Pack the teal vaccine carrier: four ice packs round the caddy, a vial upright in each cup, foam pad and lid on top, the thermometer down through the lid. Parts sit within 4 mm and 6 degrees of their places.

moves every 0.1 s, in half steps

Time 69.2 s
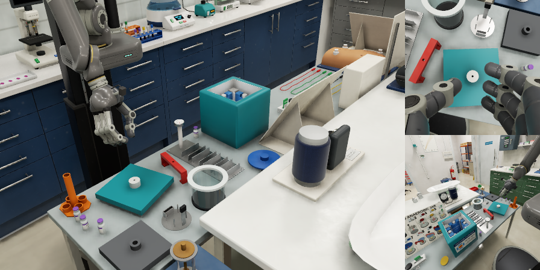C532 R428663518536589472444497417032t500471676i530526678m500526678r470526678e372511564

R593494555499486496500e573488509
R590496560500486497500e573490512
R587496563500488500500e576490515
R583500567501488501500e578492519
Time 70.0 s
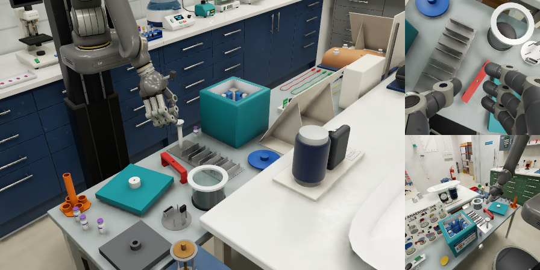C532 R465664548539590480461497408032t500471676i530526678m500526678r470526678e407508573

R554512584501490504500e560504528
R550514588503490506500
R541518591503490506500
R538522594503492506500
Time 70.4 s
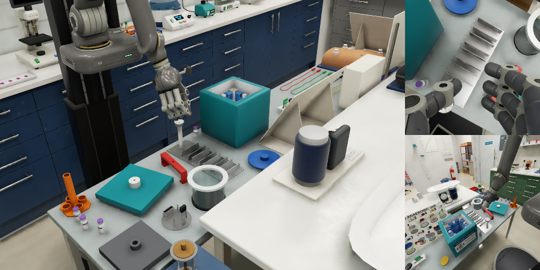C532 R475668568537592485468497405032t500471676i530526678m500526678r470526678e421509580

R531526598501492507500
R524530599501492507500
R516534596
R509538592500498503500
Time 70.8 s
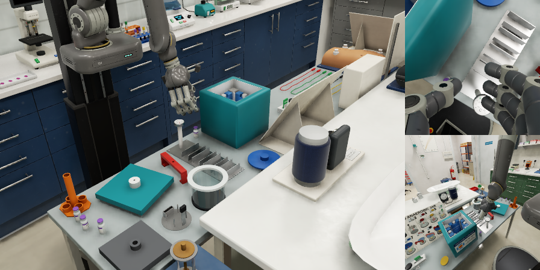C532 R480675589533593487472496404032t500471676i530526678m500526678r470526678e436513591

R503542583500498503500
R499544574500498500500
R496546557500500497500
R495548541499502493500
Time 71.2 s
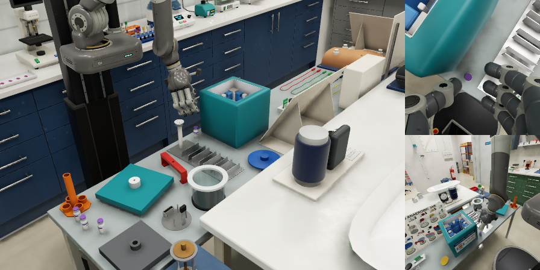C532 R480685604534593486472496404032t500471676i530526678m500526678r470526678e450522598

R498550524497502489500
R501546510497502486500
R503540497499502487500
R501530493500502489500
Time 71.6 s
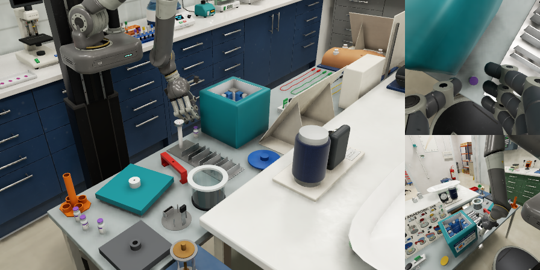C532 R481695605542590484470497405032t500471676i530526678m500526678r470526678e461536593

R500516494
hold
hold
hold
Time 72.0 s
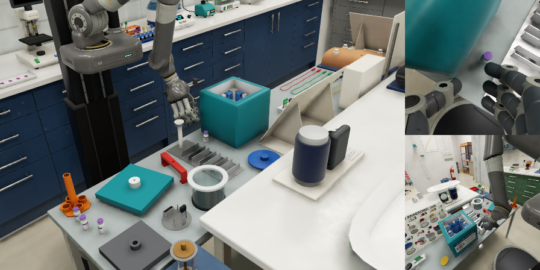C532 R481696605543589484470497405032t500471676i530526678m500526678r470526678e463540591

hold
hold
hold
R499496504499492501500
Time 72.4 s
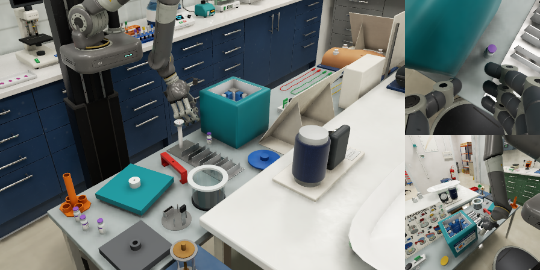C532 R481696605543589484471497404032t500471676i530526678m500526678r470526678e463540591

R499492507499486501500
R500490508500480503500
R501490507500474503500
R504490504500470503500
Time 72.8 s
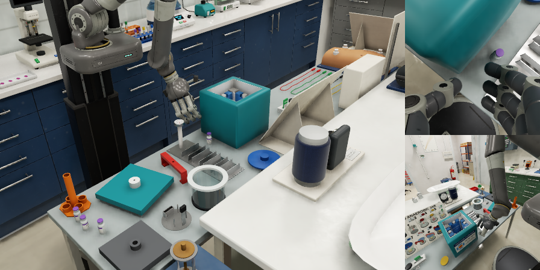C532 R481694607544589491488496401032t500471676i530526678m500526678r470526678e460537591

R507490501500468503500
R509492494500466503500
R509496489501464501500
R512498480501464501500
